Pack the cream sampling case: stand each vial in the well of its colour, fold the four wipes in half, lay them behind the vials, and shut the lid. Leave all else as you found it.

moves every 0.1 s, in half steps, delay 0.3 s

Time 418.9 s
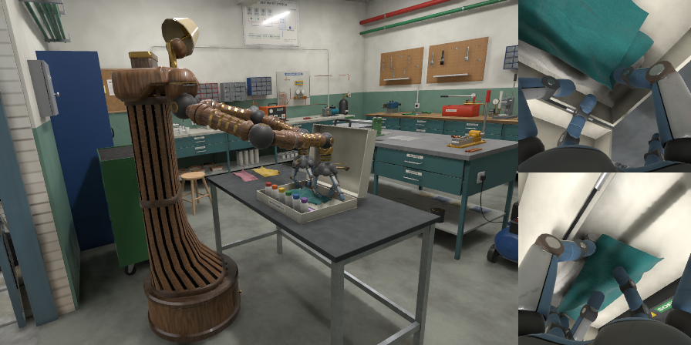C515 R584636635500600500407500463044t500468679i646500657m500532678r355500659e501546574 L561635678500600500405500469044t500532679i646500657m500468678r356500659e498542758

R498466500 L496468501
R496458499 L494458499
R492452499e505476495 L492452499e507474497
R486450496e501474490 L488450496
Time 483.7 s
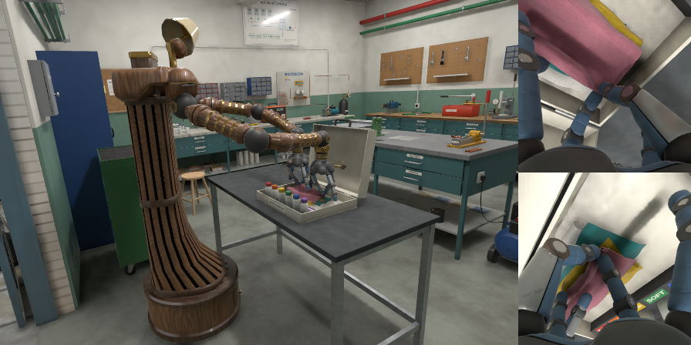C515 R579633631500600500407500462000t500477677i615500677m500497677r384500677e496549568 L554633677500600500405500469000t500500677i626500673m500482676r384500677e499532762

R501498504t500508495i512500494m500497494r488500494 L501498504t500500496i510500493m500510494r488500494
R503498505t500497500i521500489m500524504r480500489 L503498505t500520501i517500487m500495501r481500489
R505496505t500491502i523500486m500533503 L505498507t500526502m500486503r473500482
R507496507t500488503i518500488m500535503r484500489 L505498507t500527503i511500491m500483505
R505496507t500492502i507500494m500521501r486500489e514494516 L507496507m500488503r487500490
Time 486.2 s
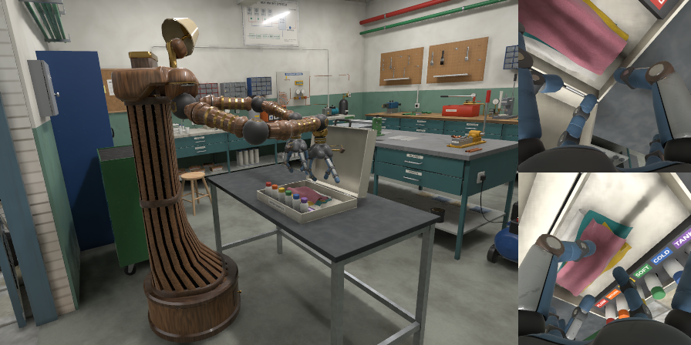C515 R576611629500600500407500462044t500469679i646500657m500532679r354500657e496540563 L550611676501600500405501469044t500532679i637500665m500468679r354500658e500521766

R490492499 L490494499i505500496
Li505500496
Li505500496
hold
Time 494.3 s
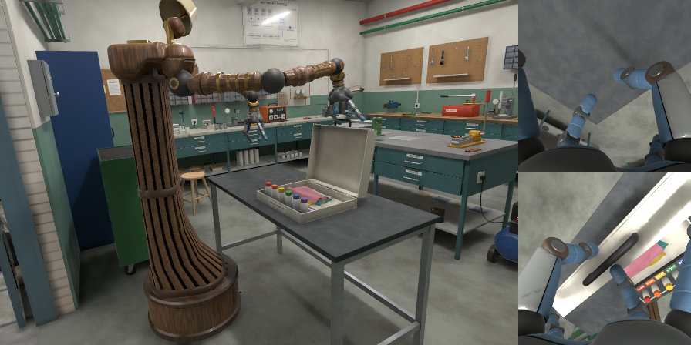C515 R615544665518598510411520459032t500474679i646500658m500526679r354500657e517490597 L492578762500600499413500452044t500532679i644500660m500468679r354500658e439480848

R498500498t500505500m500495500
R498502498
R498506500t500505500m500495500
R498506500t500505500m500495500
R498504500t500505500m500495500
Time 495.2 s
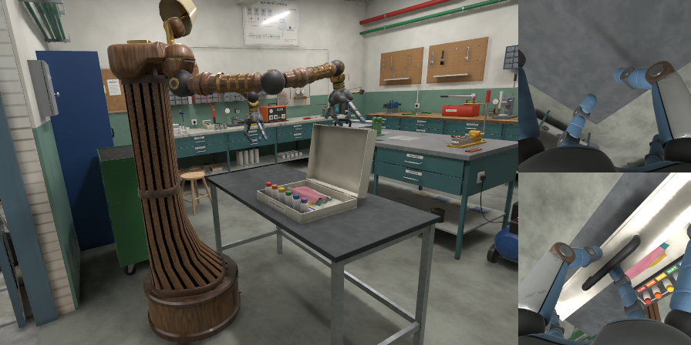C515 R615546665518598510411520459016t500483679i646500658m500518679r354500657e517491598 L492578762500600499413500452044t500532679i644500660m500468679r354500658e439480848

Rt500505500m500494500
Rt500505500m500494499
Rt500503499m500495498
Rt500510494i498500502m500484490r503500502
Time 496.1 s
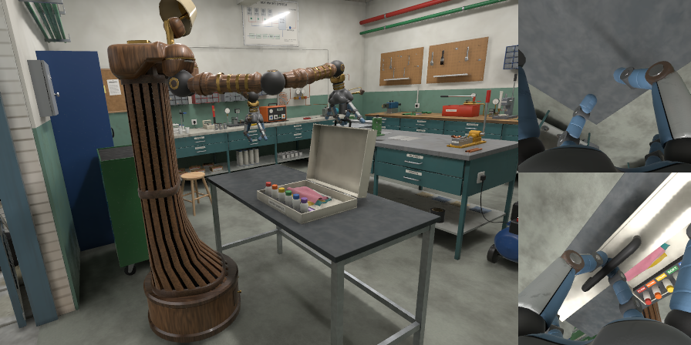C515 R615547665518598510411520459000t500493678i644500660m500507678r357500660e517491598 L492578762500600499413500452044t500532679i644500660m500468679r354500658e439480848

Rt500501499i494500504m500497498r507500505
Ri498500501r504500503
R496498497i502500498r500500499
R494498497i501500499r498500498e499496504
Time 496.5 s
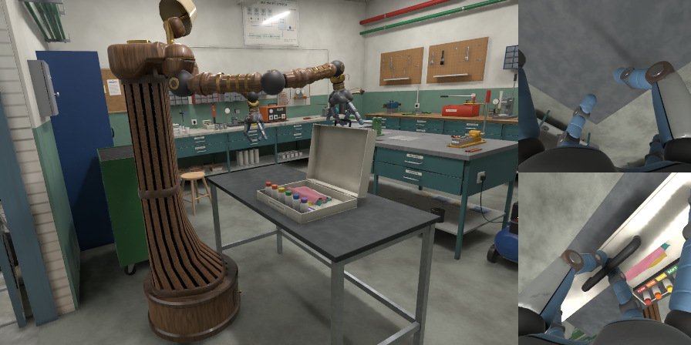C515 R615547665518598510411520459000t500492679i633500668m500508679r366500667e517491598 L492578762500600499413500452044t500532679i644500660m500468679r354500658e439480848

R493496495r499500499
R491494495502500498500m500497498
R489494494
R487496492
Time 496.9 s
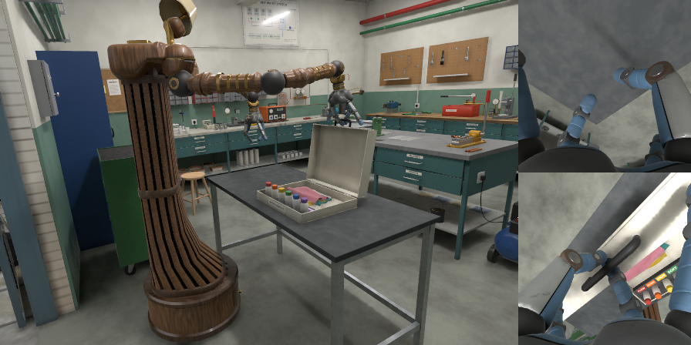C515 R615547665518598510411520459000t500491679i632500669m500508678r369500669e517491597 L492578762500600499413500452044t500532679i644500660m500468679r354500658e439480848

R487496492500500498500
R487494494
R487494492
R487496492
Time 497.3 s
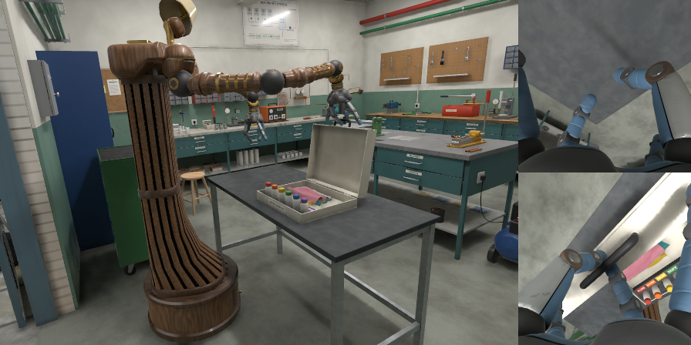C515 R613546664519598510411522459000t500491679i631500669m500508678r369500669e516491594 L492578762500600499413500452044t500532679i644500660m500468679r354500658e439480848

R487496492502500498500
R487496494t500503498
R487496492
R489496492
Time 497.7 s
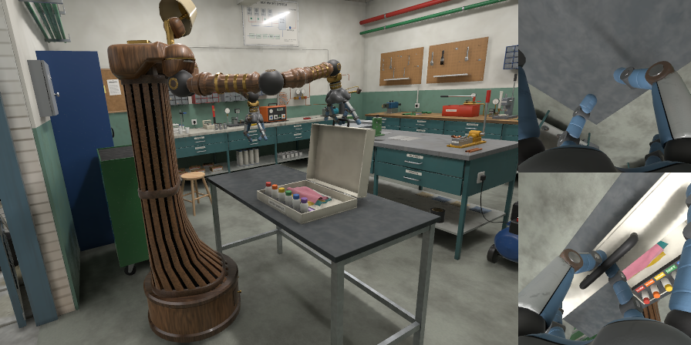C515 R611546663520597510412522459000t500491679i631500669m500508678r369500669e515492591 L492578762500600499413500452044t500532679i644500660m500468679r354500658e439480848

R489496494
R487496494500500498500
R487496492
R487496492
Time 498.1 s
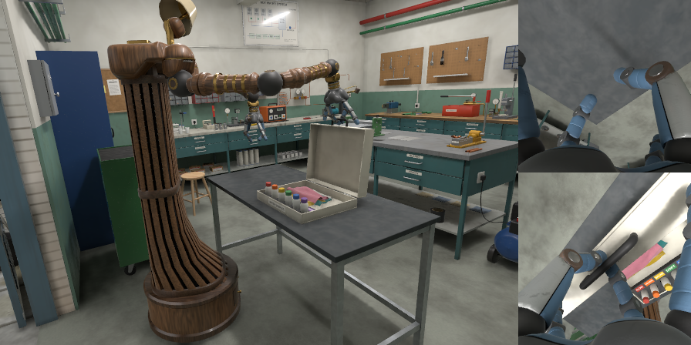C515 R609545661521597511412523459000t500491678i631500669m500508678r369500669e514492587 L492578762500600499413500452044t500532679i644500660m500468679r354500658e439480848

R487496492502500500500
R487496494502500498500
R489496494
R489496492
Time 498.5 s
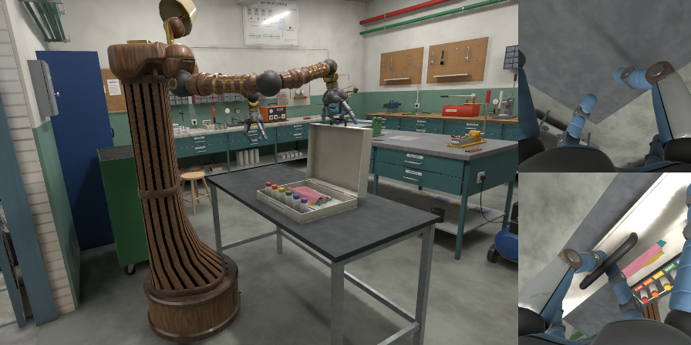C515 R607545660522597511412524459000t500491678i631500669m500508678r369500669e512493585 L492578762500600499413500452044t500532679i644500660m500468679r354500658e439480848

R487496492e499494496
R487496492
R489496494500500498500
R490498497
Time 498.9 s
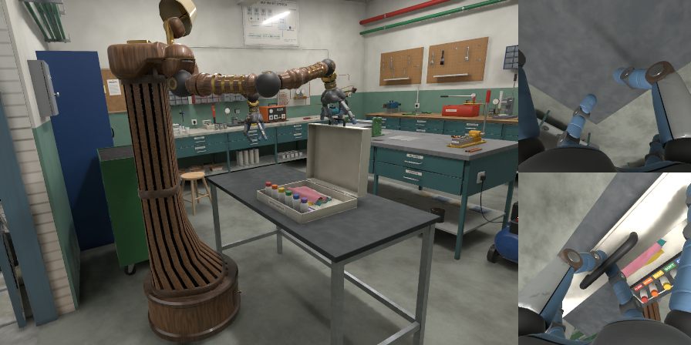C515 R605544659522597512412525459000t500491678i631500669m500508678r369500669e511494582 L492578762500600499413500452044t500532679i644500660m500468679r354500658e439480848

R492498497
hold
hold
hold
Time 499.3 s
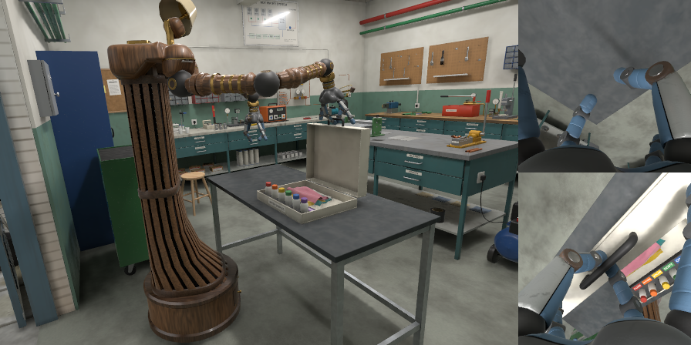C515 R603544658523596512413526459000t500491678i631500669m500508678r369500669e510493579 L492578762500600499413500452044t500532679i644500660m500468679r354500658e439480848

R491498495
R485496492502500498500
R476496486
R468496483503500496500
R465496479503500496500
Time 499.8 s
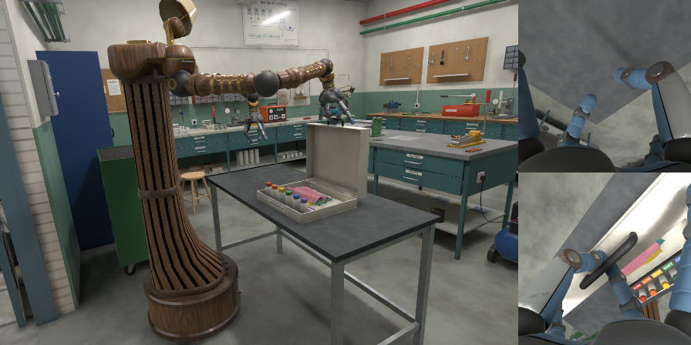C515 R602544658523597512412526459000t500491678i631500669m500508678r369500669e510493578 L492578762500600499413500452044t500532679i644500660m500468679r354500658e439480848

R461496478503500496500
R459498478503500496500
R459500478503500496500
R461502478e476508468
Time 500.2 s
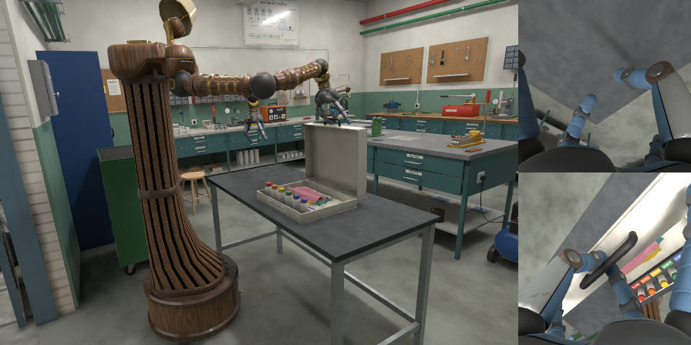C515 R596543654526596514413529460000t500491678i631500669m500508678r369500669e505495571 L492578762500600499413500452044t500532679i644500660m500468679r354500658e439480848

R461502478502500498500e474510468
R461504478503498496500e473516468
R461506478503500496500e473514468
R461506480503500496500
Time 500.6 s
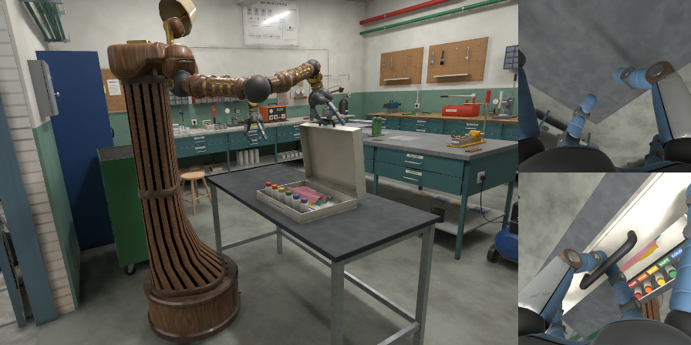C515 R588544650529595515414533460000t500491678i631500669m500508678r369500669e499498562 L492578762500600499413500452044t500532679i644500660m500468679r354500658e439480848

R461504480503500496500
R461506478503500496500
R461508478
R461510480502500498500
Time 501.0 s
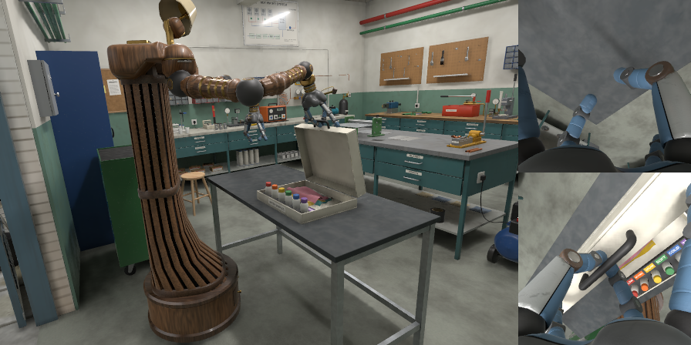C515 R580545645532593517415536461000t500491678i631500669m500508678r369500669e492501554 L492578762500600499413500452044t500532679i644500660m500468679r354500658e439480848

R461512480503500496500t500502499
R461512480503500496500
R463512480503498496500
R463514480503498496500
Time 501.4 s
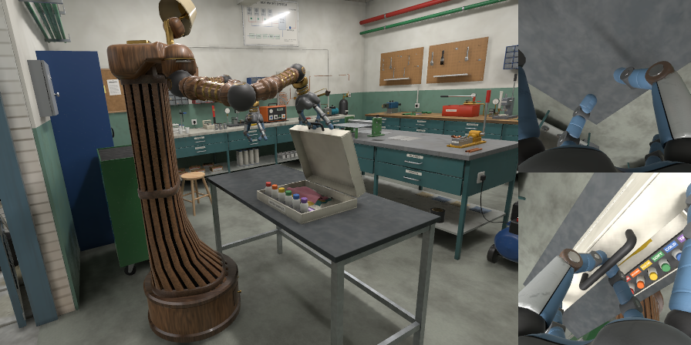C515 R572547640534592519416539462000t500491678i631500669m500508678r369500669e484505547 L492578762500600499413500452044t500532679i644500660m500468679r354500658e439480848

R463516480503500496500
R463516480503500496500
R464516481503500496500
R464518482503500496500e461516480
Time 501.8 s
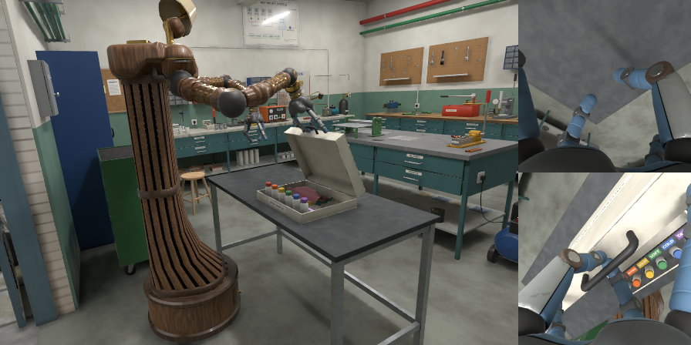C515 R564550636538590521418543462000t500491678i631500669m500508678r369500669e475510541 L492578762500600499413500452044t500532679i644500660m500468679r354500658e439480848

R464518482503500496500e460516482
R464520481501500496500
R464520482503500496500m500496498
R466520483503500496500
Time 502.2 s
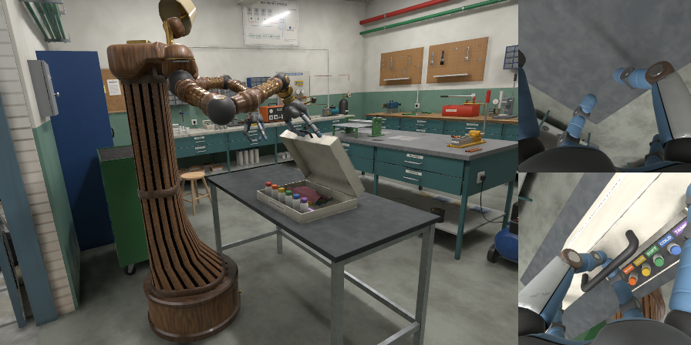C515 R556554632541589523419546463000t500491678i631500669m500508678r369500669e465515536 L492578762500600499413500452044t500532679i644500660m500468679r354500658e439480848

R466522483503500496500
R466524483503500496500
R466524483503500496500t500503499
R468524483503500496500
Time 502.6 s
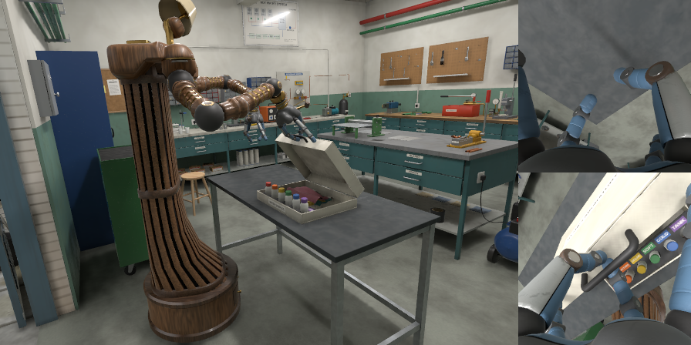C515 R549559628543587524421549464000t500491678i631500669m500508678r369500669e454521532 L492578762500600499413500452044t500532679i644500660m500468679r354500658e439480848

R468526485503500496500
R468526485503500494500
R470526485
R474526486503500496500
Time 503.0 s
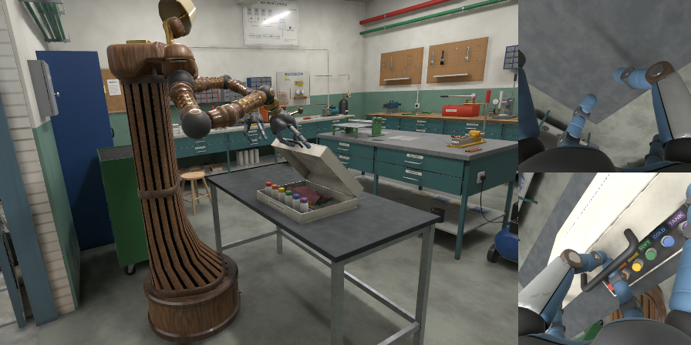C515 R542565624546585526423553465000t500492678i631500669m500508679r369500669e442527529 L492578762500600499413500452044t500532679i644500660m500468679r354500658e439480848

R477522489503500496500
R481516491e472504496
R487510494500500498500e487488492
Re497488493
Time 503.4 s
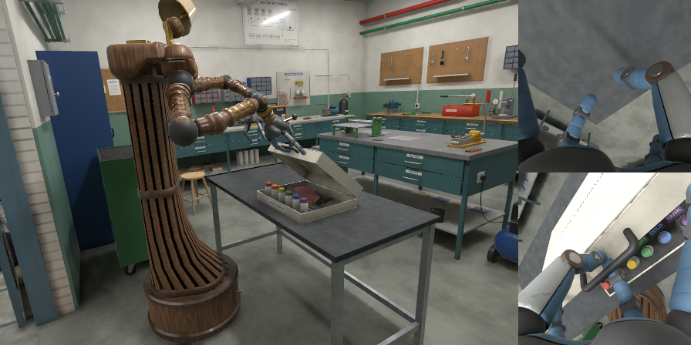C515 R536571621549582528425556466000t500492678i631500669m500509679r369500669e430533529 L492578762500600499413500452044t500532679i644500660m500468679r354500658e439480848

R496498499
hold
hold
R494502499e501490494
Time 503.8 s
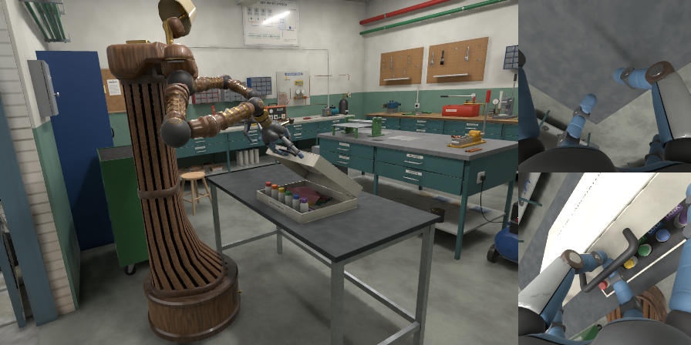C515 R534574619551581528426558466000t500492678i631500669m500509679r369500669e424533527 L492578762500600499413500452044t500532679i644500660m500468679r354500658e439481848

R490508497e496480489
R485514494500500498500e486472486
R481520491503500496500e478464483
R477526489503500496500e474464482
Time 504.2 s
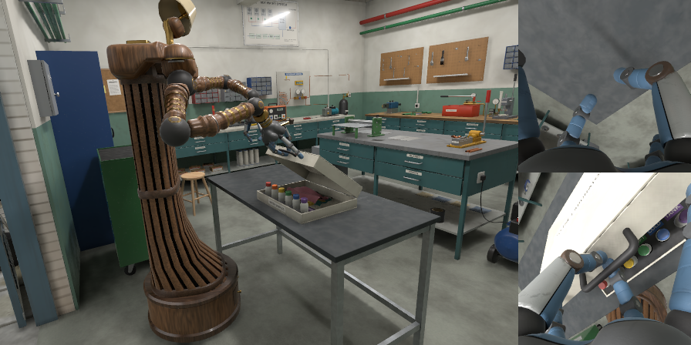C515 R533575619551582528426558467000t500492678i631500669m500509679r369500669e424532527 L492578762500600499413500452044t500532679i644500660m500468679r354500658e439480848

R475528488503500496500e472466484
R477528489503500494500e474466486
R477530489503500494500e477468489
R477532491503500496500e483470489
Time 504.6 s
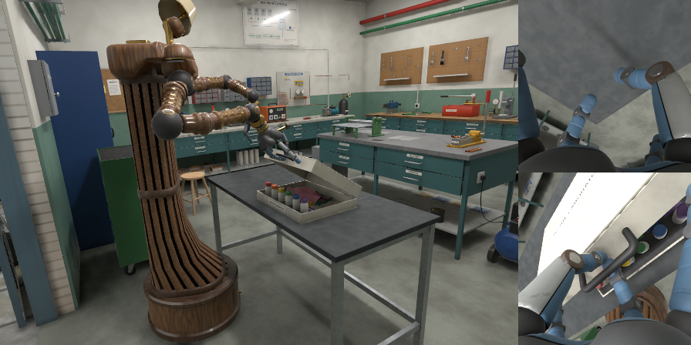C515 R530580617553580529427560468000t500492678i631500669m500509679r369500669e419525524 L492578762500600499413500452044t500532679i644500660m500468679r354500658e439480848

R477532491503498496500e485472492
R479532491503498496500e489474492
R479532489e493476493
R479532489500500498500e497480495
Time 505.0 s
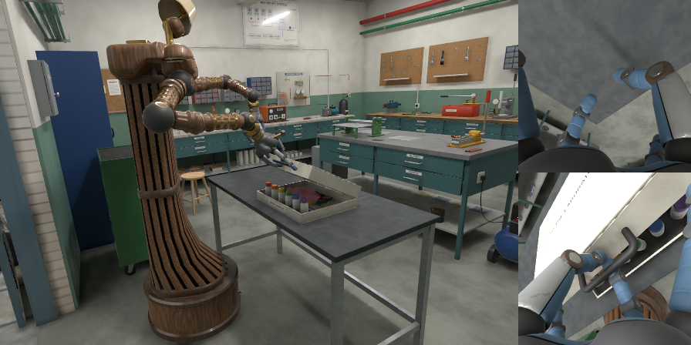C515 R525588615556577531429563469000t500492678i631500669m500509679r369500669e413518521 L492578762500600499413500452044t500532679i644500660m500468679r354500658e439480848

R481534491501500496500e497484495
R483534491503502496500e500488498
R483534493m500495498e503490496
R483534493502500498500e502494498
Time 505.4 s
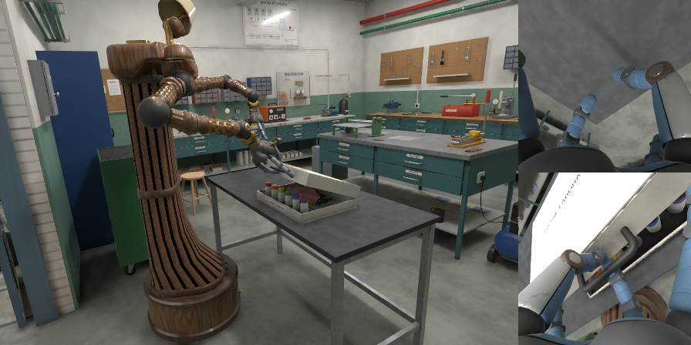C515 R522595612557575532431566469000t500492678i631500669m500509679r369500669e410514520 L492578762500600499413500452044t500532679i644500660m500468679r354500658e439480848

R485534492m500494497e500500500
R485534494501500496500e500502500
R484536496501500496500e495512503
R487536494e495516503
